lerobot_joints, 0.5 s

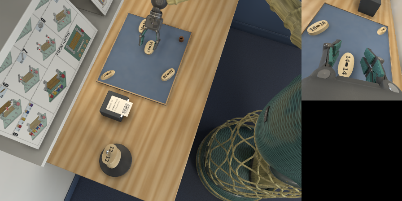R joints 60 60 104 86 121 60 -79, 771 -318 81, 4 71 -71, 100 -4 1, 67. Torso joints 712. Base. Camera 527 401 1369, 10 -31 -95, -95 -30 0
{"j1.pos": 60.1, "j2.pos": 59.8, "j3.pos": 104.1, "j4.pos": 86.1, "j5.pos": 121.2, "j6.pos": 60.4, "j7.pos": -79.0, "grip.pos": 60, "t1.pos": 711.8, "forward.pos": 0.0, "left.pos": 0.0, "turn_left.pos": 0.0}

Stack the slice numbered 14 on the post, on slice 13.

{"j1.pos": 60.0, "j2.pos": 59.9, "j3.pos": 104.1, "j4.pos": 85.4, "j5.pos": 121.4, "j6.pos": 60.8, "j7.pos": -79.8, "grip.pos": 60, "t1.pos": 711.8, "forward.pos": 0.2, "left.pos": 0.0, "turn_left.pos": 0.0}
